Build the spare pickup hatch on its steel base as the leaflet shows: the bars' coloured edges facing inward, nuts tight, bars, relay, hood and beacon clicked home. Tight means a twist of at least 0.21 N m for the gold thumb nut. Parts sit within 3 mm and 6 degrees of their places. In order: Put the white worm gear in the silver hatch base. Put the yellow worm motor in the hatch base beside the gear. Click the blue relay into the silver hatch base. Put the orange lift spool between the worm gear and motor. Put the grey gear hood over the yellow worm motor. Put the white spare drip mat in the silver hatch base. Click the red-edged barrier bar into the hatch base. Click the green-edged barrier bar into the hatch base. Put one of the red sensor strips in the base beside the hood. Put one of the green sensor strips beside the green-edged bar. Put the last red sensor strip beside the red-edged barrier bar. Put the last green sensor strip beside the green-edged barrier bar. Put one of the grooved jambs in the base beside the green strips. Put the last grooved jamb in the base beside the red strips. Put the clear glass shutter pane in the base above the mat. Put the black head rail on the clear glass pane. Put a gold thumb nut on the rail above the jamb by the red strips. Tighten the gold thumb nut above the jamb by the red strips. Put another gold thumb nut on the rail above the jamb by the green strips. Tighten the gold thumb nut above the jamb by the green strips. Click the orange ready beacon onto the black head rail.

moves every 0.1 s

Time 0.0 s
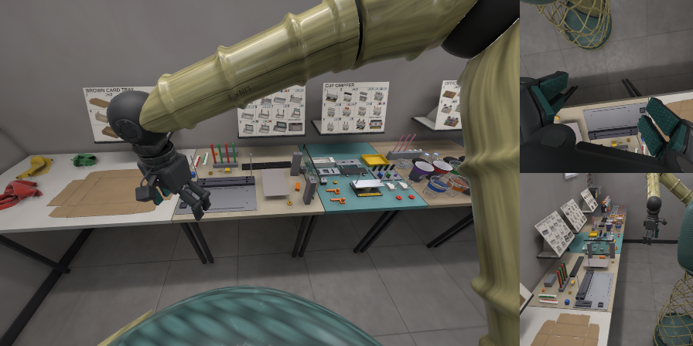C542 R449588319500600500407500536112e563494315 E521542

hold
B500500502
B500500508
B500500517
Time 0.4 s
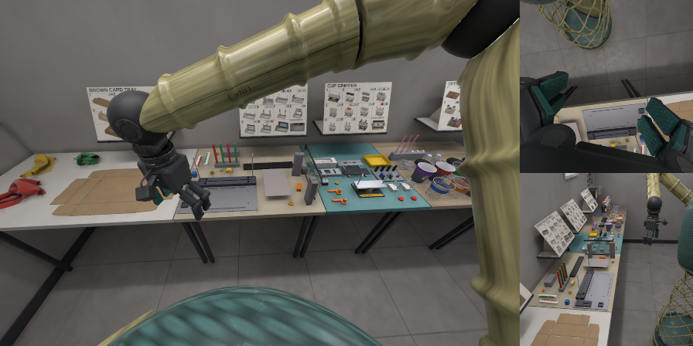C542 R449588319500600500407500536112e564494315 E521542

B500500526
B500500534
R499500500 B500500541
B500500548
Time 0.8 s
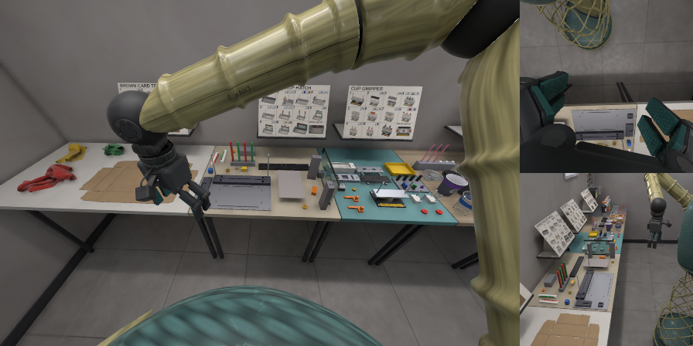C542 R449588319500600500407500536112e565494314 E521542

R499500499 B500500554
B500500561
B500500566
R499500500 B500500571
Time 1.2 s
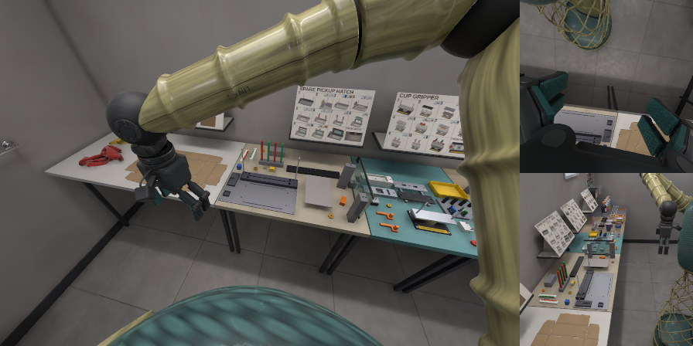C542 R449588319500600500407500536112e566494313 E521542

B500500575
B500500577
B500500580
B500500581
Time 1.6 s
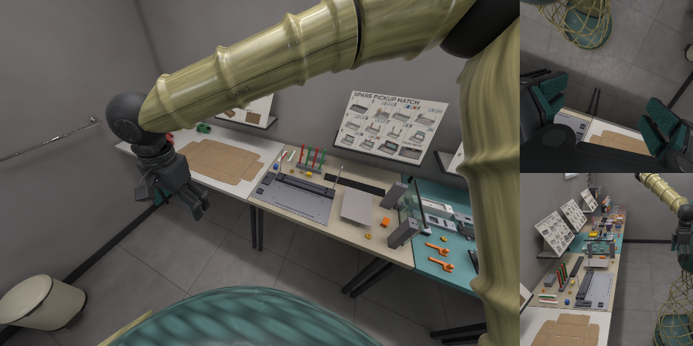C542 R449588319500600500407500536112e566494313 E521542

B500500581
B500500581
B500500579
B500500577
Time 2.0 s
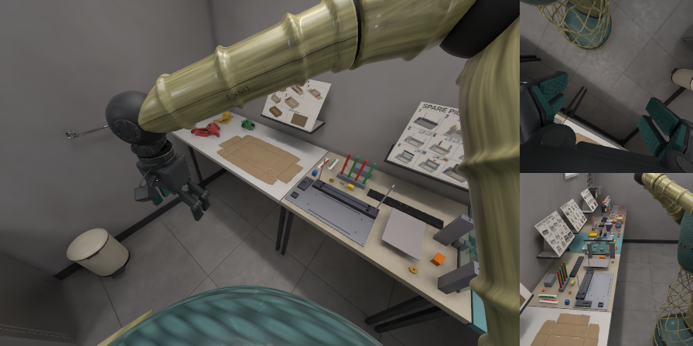C542 R449588319500600500407500536112e566494313 E521542

B500500574
B500500570
B500500565
B500500559
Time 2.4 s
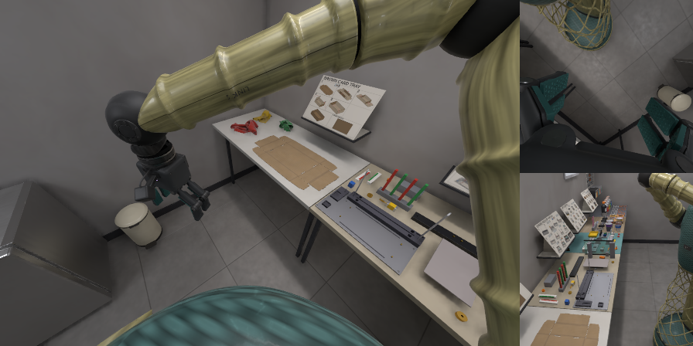C542 R449588319500600500407500536112e563494315 E521542

B500500554
B500500547
B500500539
R501500500 B500500531
